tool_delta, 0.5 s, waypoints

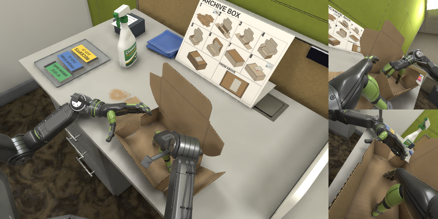R 1 766 454, 0 100 2, -43 -2 90, 96, tips 14 -10 123, 21 104 125, 4 105 124, -12 107 122, -28 105 102. L -108 717 527, 54 27 -79, -82 36 -44, 96, tips 15 36 106, 21 -130 107, 4 -130 108, -11 -130 105, -31 -126 83. Base. Camera 781, 1 76 65, 100 -1 0

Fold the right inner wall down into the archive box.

R501497514504502500500t501499500i500501500m500499502r500500500l500500500 L494497512514494492500t500489507i500506504m500504502r499502503l501503503 B500500500
